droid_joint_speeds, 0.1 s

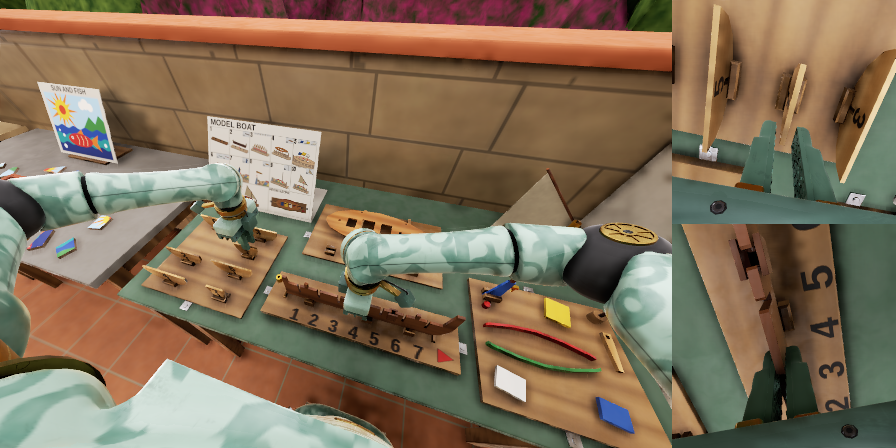R joints 86 4 -107 99 102 -88 33, 359 38 56, 0 0 -100, -100 -1 0, 6. L joints 78 67 -92 102 105 -88 -27, 439 376 72, -1 0 -100, 100 1 -1, 16. Torso joints 348. Base. Head 17 47. Camera 138 24 572, 65 20 -73, 29 -96 0

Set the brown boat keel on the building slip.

[-0.06, -0.01, -0.02, -0.05, -0.06, 0.03, -0.03, 1.00, 0.00, 0.00, 0.00, -0.01, 0.00, 0.00, 0.00, 0.86, 0.000, 0.000, 0.000, 0.00, 0.00, 0.00]
